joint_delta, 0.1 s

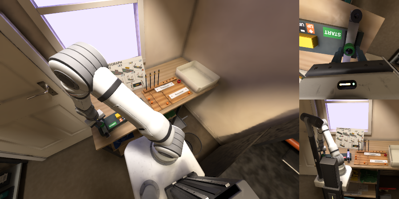R joints -45 37 116 -1 27 -163, 391 335 83, 0 0 -100, -49 87 0, 41. Torso joints 554. Base. Head -23 54. Camera -9 122 776, 54 -23 -81, -39 -92 0

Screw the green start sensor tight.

R500500500500500500461 B500500500
